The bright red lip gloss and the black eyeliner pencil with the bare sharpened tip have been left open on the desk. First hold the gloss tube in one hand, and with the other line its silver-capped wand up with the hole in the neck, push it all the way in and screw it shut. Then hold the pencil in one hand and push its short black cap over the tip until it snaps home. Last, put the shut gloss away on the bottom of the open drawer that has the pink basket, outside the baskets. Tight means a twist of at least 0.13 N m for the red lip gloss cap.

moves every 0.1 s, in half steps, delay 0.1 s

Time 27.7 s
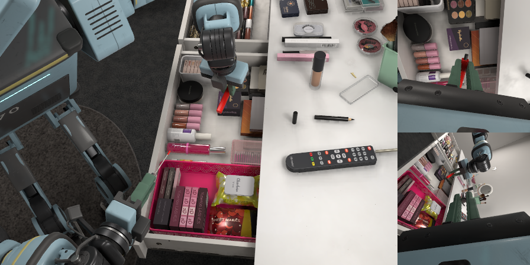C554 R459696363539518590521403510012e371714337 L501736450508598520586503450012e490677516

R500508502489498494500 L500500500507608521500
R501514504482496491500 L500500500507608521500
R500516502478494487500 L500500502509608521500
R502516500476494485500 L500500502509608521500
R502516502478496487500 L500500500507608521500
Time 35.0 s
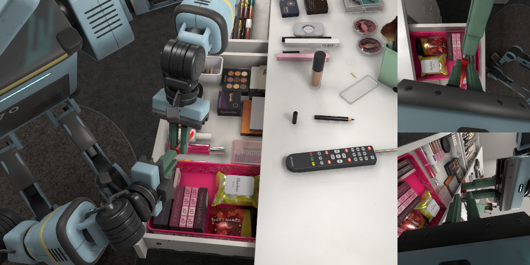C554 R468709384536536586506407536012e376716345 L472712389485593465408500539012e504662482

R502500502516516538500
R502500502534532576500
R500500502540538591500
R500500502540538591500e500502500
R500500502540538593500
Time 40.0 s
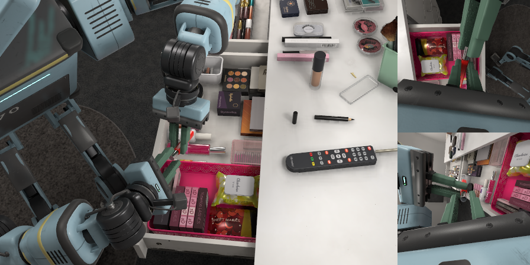C554 R468709384536536586536580452024e375712340 L472712389485592465408500539012e504662482

hold
R500500500500500500477
hold
hold
R500500500
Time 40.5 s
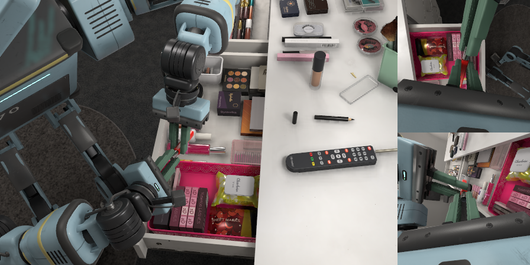C554 R468709384536535586540578451012e375712340 L472712389485592465408500539012e504662482

R500500500503502506500
R500500500516514536500
R500500500529528569500e500498498
R500500500535534584500
R500500500535534586500
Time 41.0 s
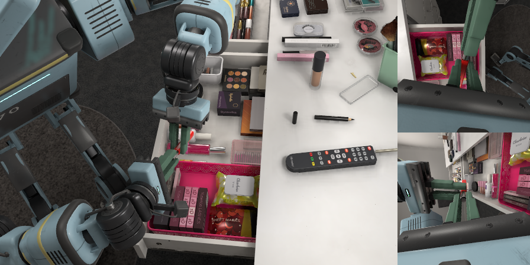C554 R468709384537535586503592461012e375712340 L472712389485592465408500539012e504662482

R500500500535534586500
R500500500537536585500
R500500500537536585500
R500500500537534587500
R500500500537534587500
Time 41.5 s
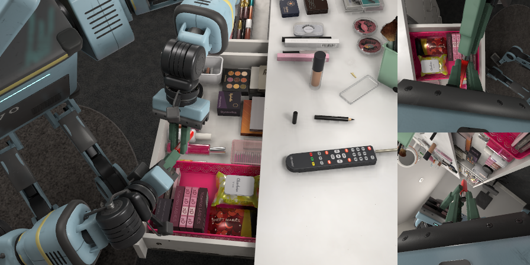C554 R468709384537535586427568503012e374710338 L472712389485592465408500539012e504662482

R500500500537536587500
R498500498537534585500
R498500498537534583500
R500502498535534586500
R500500500535534588500e499488494
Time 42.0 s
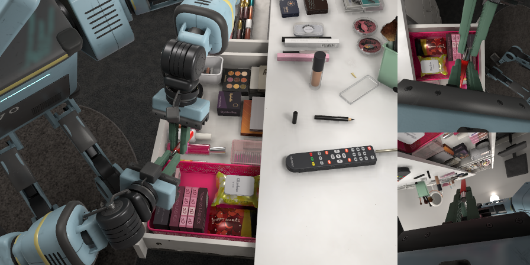C554 R468709384537535586411488543012e373706335 L472712389484592465408500540012e504662482

R500500500537536587500 L502500500500500498500
R500500500534534580500
R498500500522520551500
hold
R500500500
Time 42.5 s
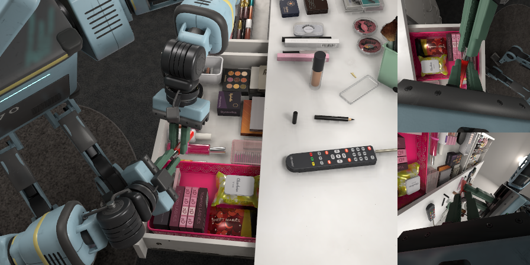C554 R468709384537536586451429551012e373703333 L472712389485592465408500540012e504662482

R500500500502500500500
hold
R498498500500500500512
hold
R500500500
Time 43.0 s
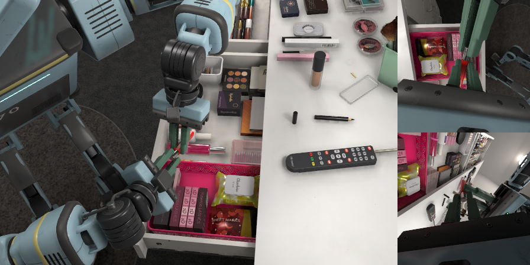C554 R468709384537536586451429550022e373703333 L472712389485592465408500540012e504662482

hold
R500500500497498494500
R500500500484484460500
R500500500468468424500
R500500500460462409500
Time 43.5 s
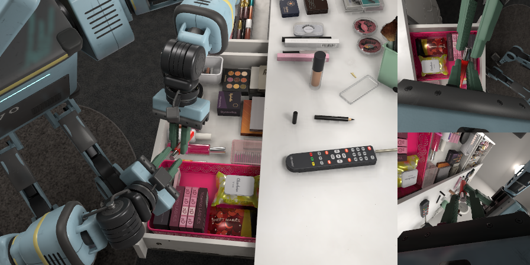C554 R468709384537535586433446551024e373704333 L472712389485592465408500539012e504662482

R500500500460462407500
R500500500459462405500
R500500500462464411500
R500500500476478445500
R500500500491492481500
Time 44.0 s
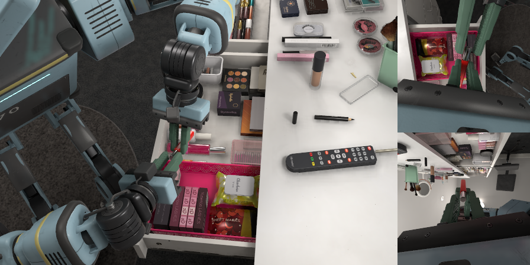C554 R468709384537535586409532526024e373708336 L472712389485592465408500539012e504662482

R500500500
R500500500500500500476
hold
hold
hold
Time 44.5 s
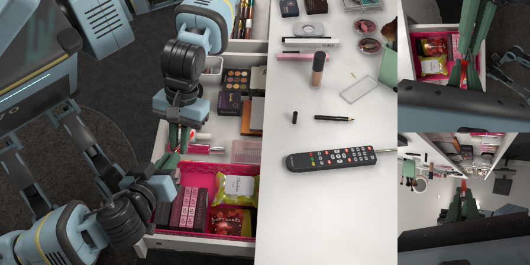C554 R468709384537536586410536524012e374708336 L472712389485592465408500540012e504662482

R500500500503502508500
R500500500518516540500
R500500500532532576500
R500500500538538591500
R500500500541538595500
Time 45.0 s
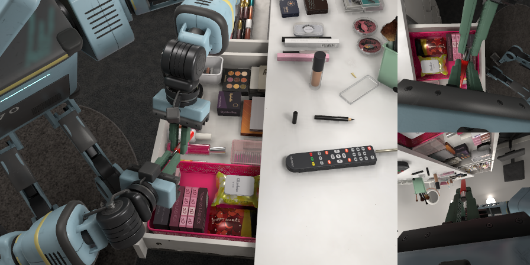C554 R468709384537536586411486544012e373705334 L472712389485592465408500540012e504662482

R500500500543538595500
R498500500540536589500e497490492
R498500500525522557500
R500500500509508521500
hold
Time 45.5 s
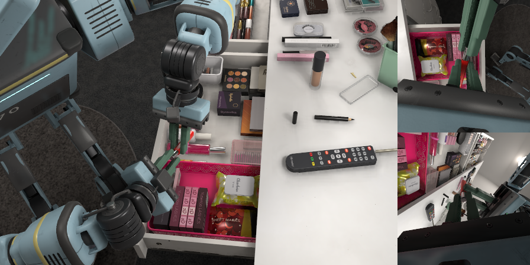C554 R468709384537535586451429550012e373703333 L472712389485592465408500540012e504662482

hold
R500500500500500500524
hold
hold
hold
R498498498 L501500504
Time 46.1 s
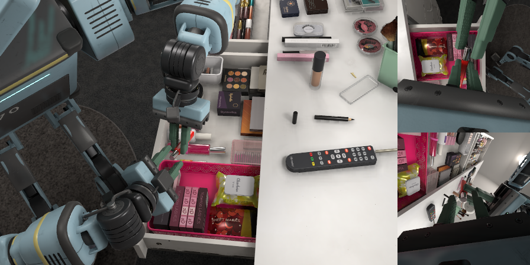C554 R468709384537535586451429550036e373703333 L472712389485592465408500539012e504662482

R491490483497498496500 L511508517500498500500
R485482468493496493525 L523516529502494502500
R482474462488490486500 L544520524505482503500
R482468462483486478500 L562522507507472503500
R485468466480484477500 L567520490507466503500
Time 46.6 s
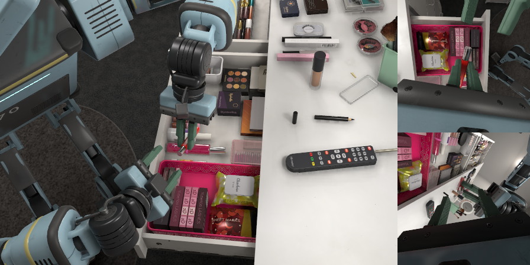C554 R465705377535538586443437552061e370699329 L479716393487593465405498531012e503664488

R486472474478484477500 L562516481507464503500
R487474480478484475500 L558514485507464503500
R489472479478484475500 L556512494507464503500e503506493
R489474479480484475500 L555512502507464503500
R491474479480484475500 L554514506507464503500
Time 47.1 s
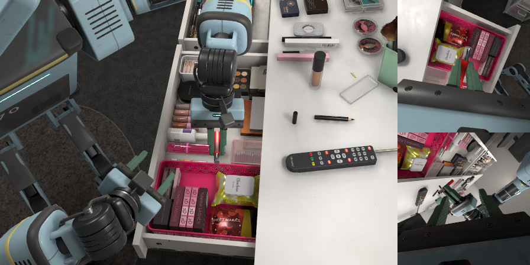C554 R462698371533547582424460552061e370693327 L494720390494595468400494501012e504665485

R491474481478484477500 L552514510507464503500
R489472481478484477500 L551514515507464503500
R491474483480484477500 L551514517507464505500
R491478483483486478500 L551512519507464505500
R494484487487490484500 L550514521507464503500
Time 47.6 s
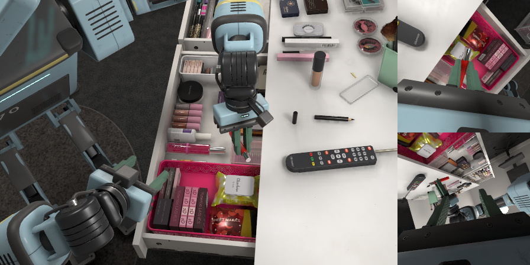C554 R459690365532555577410492543061e369686324 L510724394501597474408491463012e504665486

R495490493493494491500 L550514521507464503500
R497494496495496497500 L548512523509464503500e502508498
L548514525509466505500
R502500500 L546514525507466505500
L546514525507464503500
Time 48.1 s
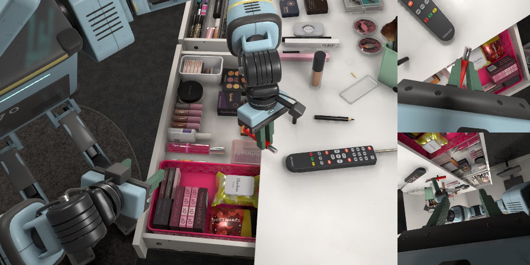C554 R458688363532558575408500539061e369684324 L524728401504598482426491434012e504667486

L546512525507464503500
L546514525507464503500
L547514527507464503500
L547514527509466503500
L547514527509466505500
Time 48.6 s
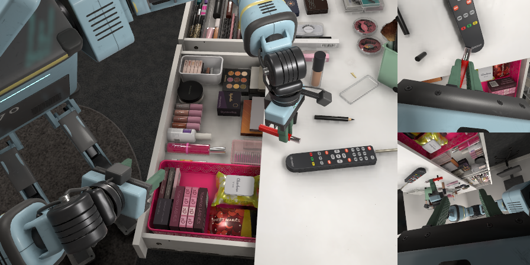C554 R458688364532558575408500539061e369684324 L535731407506599489450493414012e504667485

L546514525507464505500e504506487
L546514525507464503500e504510487
L546518525507466503500
L544530522507472503500
L539540514504478501500
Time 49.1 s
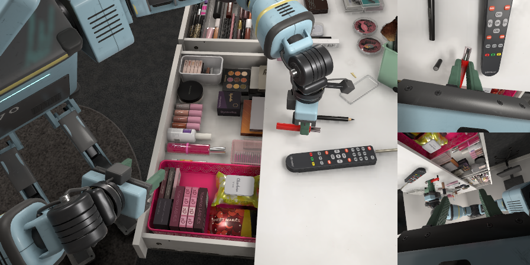C554 R458688364532558575408500539061e369684324 L548735415504600497481498402012e505668481

L525542506502488500500
L514540502500496500500
L506532501
L502522500
hold
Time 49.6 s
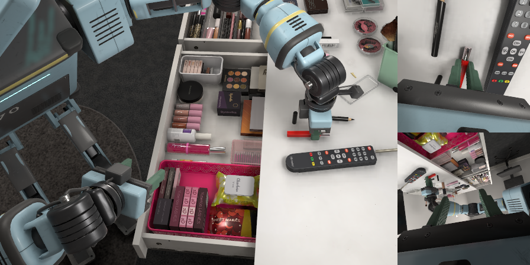C554 R458688364532558575408500539061e369684324 L554746417503600500492500400012e506671475

L500504500500500500516
hold
hold
L500502500
hold
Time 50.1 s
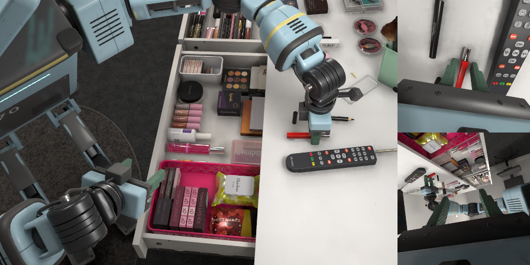C554 R458688364532557575408500539061e369684324 L554747417504600500492500400028e506671475

hold
L492482501
L484458502500502498510
L490432514495506491500
L500418526491512483500e486484571
L513418534490516477500e483496575
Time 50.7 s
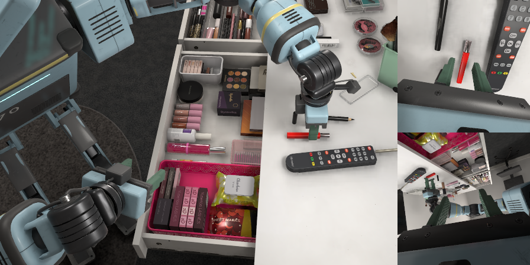C554 R458688363532557575408500539061e369684324 L552736419508600497488498401038e504668485

L519424535490518473500
L515440534488520472500
L507458531488520472500
L496478527488518472500
L485494522488518472500
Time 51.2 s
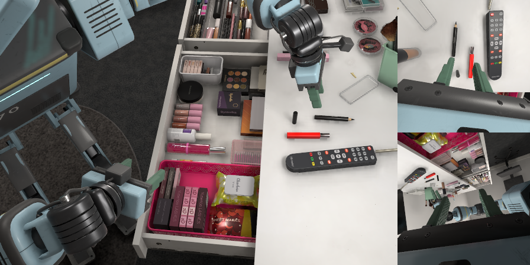C554 R458688364532557575408500539061e369684324 L555720427529594485471493404038e499669502

L477506520488520472500
L472514518488520472500
L468522517488518472500
L466528515488518472500
L462532514488518472500
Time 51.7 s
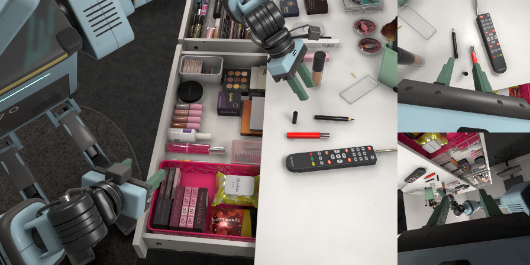C554 R458688364532557575408500539061e369684324 L549722433549581467453493412038e487679520

L459536512488518474500
L459536510488518474500
L461534510488518475500
L471526506491512483500
L481518505494508489500
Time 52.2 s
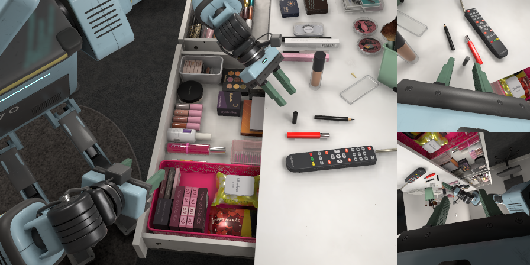C554 R458688364532557575408500539061e369684324 L538731436560562450437498422038e472687533

L490510501
hold
hold
hold
L509512493500500500489e515492492
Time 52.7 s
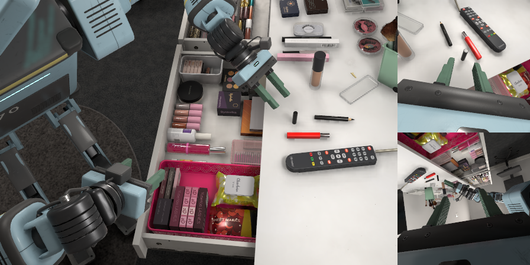C554 R458688364532558575408500539061e369684324 L535734437561557446434500425038e468690535

L516522483
L521530479
L523530478
L519528481
L518522483
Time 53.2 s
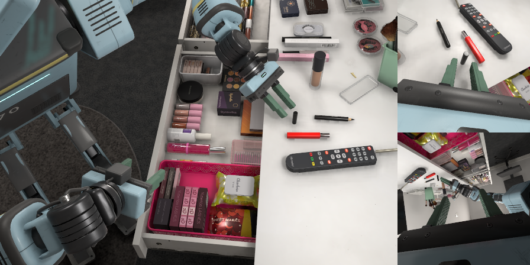C554 R458688364532558575408500539061e369684324 L540741432562557446434500425027e475689531

L516518485e517510481
L512516488e512510486
L507510495e505508493
Le502502498
L500500500
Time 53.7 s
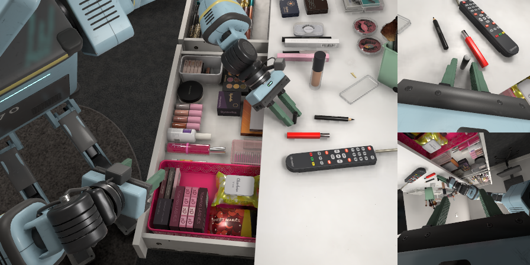C554 R458688364532558575408500539061e369684324 L543745429561557446434500425027e479691526

L500500500500500500473
hold
hold
hold
hold
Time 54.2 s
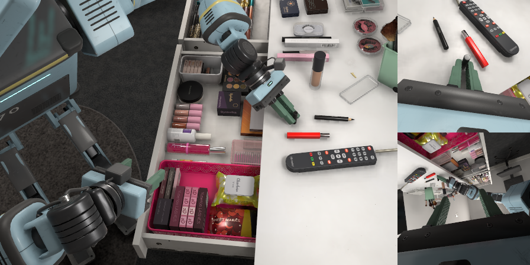C554 R458688364532558575408500539061e369684324 L543745429562557446434500425010e479691526

hold
L496478501
L490458500500502500500
L473444482500512500500
L458440462500524500500
L445450446502530500500
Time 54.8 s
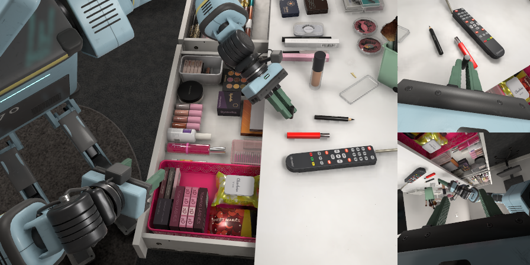C554 R458688364532557575408500539061e369684324 L539735426558557442430500429010e478690528

L440462434500534500500e522474485
L439468430500536500500e527472480
L437470433500536500500e529472475
L437470433500536500500
L435470433500538500500
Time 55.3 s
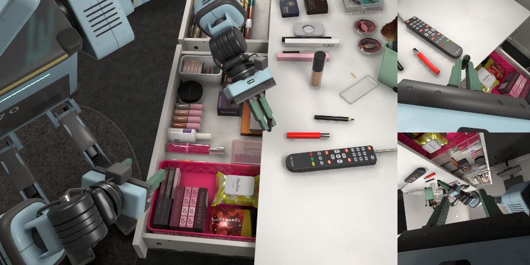C554 R458688364532558575408500539061e369684324 L523725409537557427411500455010e483683524

L436470435500538500500
L434470437500536500500
L433468441498536500500
L431468444498536500500
L429470448500536500500
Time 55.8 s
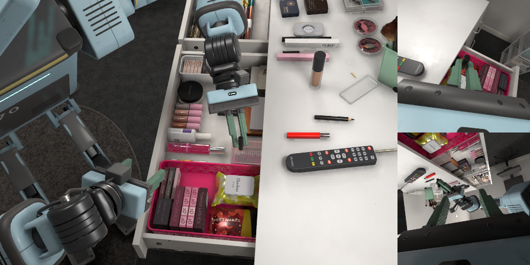C554 R458688364532558575408500539061e369684324 L503715390507557418400500491010e494675511

L428470452500536500500
L423468459500536500500
R500502502 L417470470500536500500
R504510512 L407470484500536500500e514484470
R510518525 L402472493500534502500e512492472
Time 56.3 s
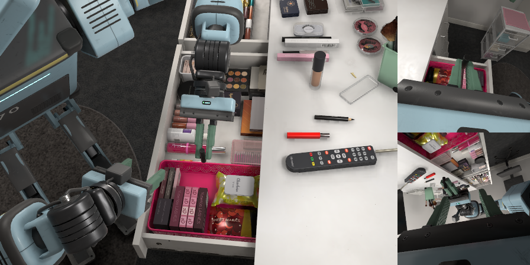C554 R458689365532557575408500539061e369685324 L480707380480557421403501525010e499668500

R513522530 L415478486500526502500e513486464
R515524532 L432484476500518500500e513472454
R512524528 L455492470500510500500e514478455
R510518523 L476496473500504500500e508482460
R506508515 L491500483e505488477
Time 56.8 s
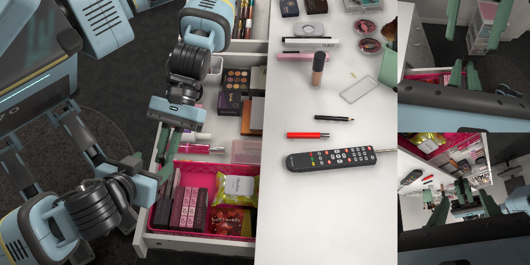C554 R462694372532557575408500539061e372688327 L464703374468558425408500539010e502664491

hold
L500498500
hold
R502500500500500500466
R502504502
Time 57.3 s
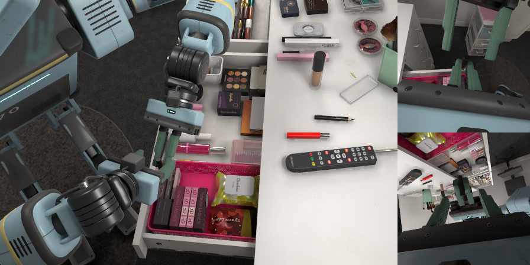C554 R462695373532558575408500539060e372689327 L464703373468557425408500540010e503663488

R505510505
R505512507
R505510507
R503506504500500498500
hold
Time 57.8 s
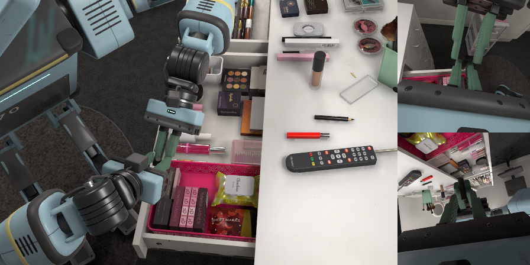C554 R463697375532557575408500539027e373690328 L464703373468557425408500540010e503663488

hold
R500500500500500500474
hold
hold
hold
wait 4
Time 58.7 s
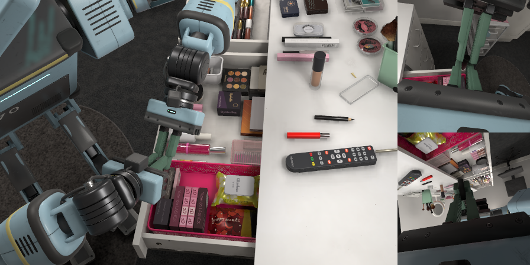C554 R463697375532557575408500539011e373690328 L464703373468557425408500539010e503663488

hold
hold
L500500500500500500526
hold
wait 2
L505498509
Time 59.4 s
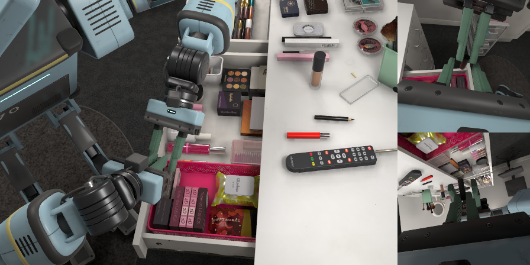C554 R463697375532557575408500539011e373690328 L464703373468557425408500539036e503663488

L514496528
L533494533500492500500
L558490522500478500500
L571488501500468500500
L572490481500464500500
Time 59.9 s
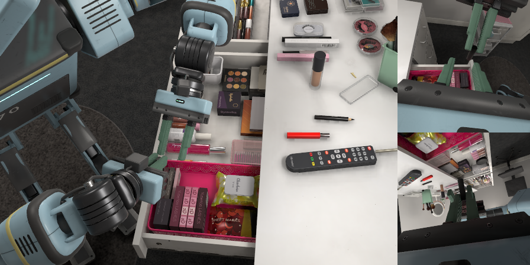C554 R463697375532557575408501539011e373690328 L471702378474557422405500532036e500666497

R497500494496500503500 L571492471500464500500
R494498487492500503500 L568492470500464500500
R490496477487500506500 L569494475500464500500
R487494470483500509500 L569498486500462500500e506502485
R488494472483502509500 L569504500500462500500
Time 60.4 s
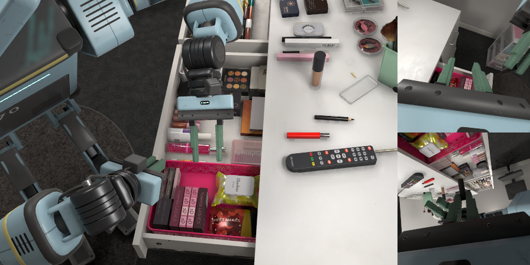C554 R462697372531562572408500539011e373687327 L490699372500557418400500499036e501663494

R491496479487500506500 L569510512500464500500
R494498489486484488500 L568514520500464500500
R497498496478454459500 L569518528500462500500
R500500500473434439500 L568522536500462500500
R502500500472428433500 L567524543500464500500
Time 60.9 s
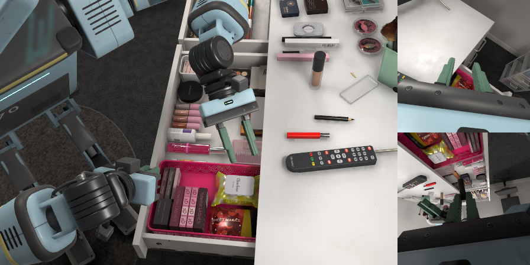C554 R460696367528571565404522517011e372683327 L511703377531558424408500462036e501666496

R500500500470428432500 L566528549500464500500
R500500500470428432500e505518505 L567530553500464500500
R500500500470426432500 L567530557500462500500
R500500500472426433500 L568532561500462500500
R500500500472428433500 L566534563500464500500
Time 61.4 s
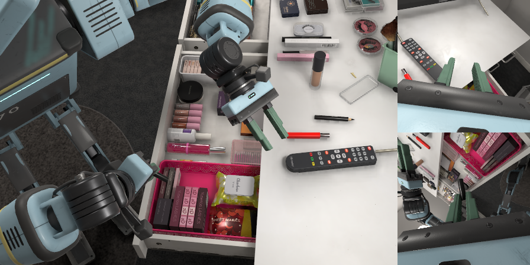C554 R460696367528571565449568448011e374686328 L530711391555557439426499433036e498671502

R500500500470428432500 L565536567500464500500
R500500500470428432500 L565536569500464500500
R500500500470426434500 L565538571500464500500
R500500502472426433500 L564540575502464500500
R500500500472426433500 L562540578502464500500
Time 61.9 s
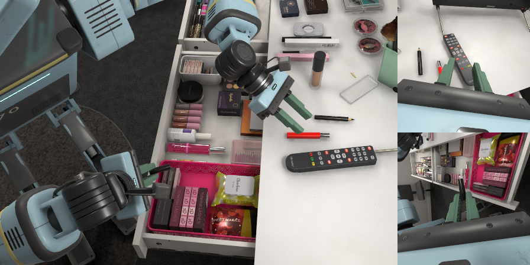C554 R460696367528571565530558424011e374688329 L546720408571557459450499413036e496673506

R500500500470428434500 L560538576500464500500
R500500500470428432500 L557536570500466500500
R500500500478444447500 L545530558500474500500
R500500500490474475500 L531520542500482500500
R500500500497492494500 L518512526500488500500
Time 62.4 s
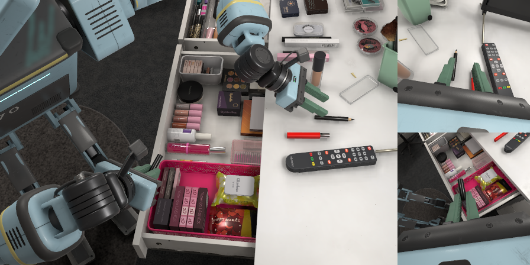C554 R460696367528571565590503457011e375690330 L561730428580558482479500402036e495675508

L507504509
hold
hold
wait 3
L500500498
hold
